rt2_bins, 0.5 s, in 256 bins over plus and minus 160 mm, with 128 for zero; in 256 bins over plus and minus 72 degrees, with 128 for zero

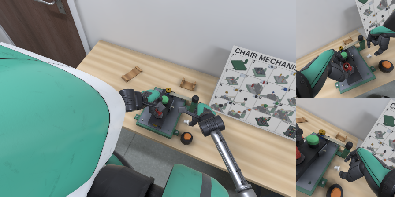R 451 -165 876, 0 25 -97, 100 0 0, 22, tips 15 21 125, 15 72 125, 6 43 74, -10 40 66, -21 39 60. L 405 -24 921, 0 -26 -97, -100 -1 0, 13, tips 16 -29 124, 16 -67 125, 7 -45 63, -10 -43 56, -22 -42 51. Base. Camera 9 -166 1664, 49 23 -84, 41 -91 -1

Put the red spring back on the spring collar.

0 128 128 128 128 128 128 198 128 128 128 128 128 128 128 128 128 128 128 128 128 128 128 128 128 120 128 128 128 255 128 128 128 128 128 128 128 128 128 128 128 128 128 128 128 128 128 128
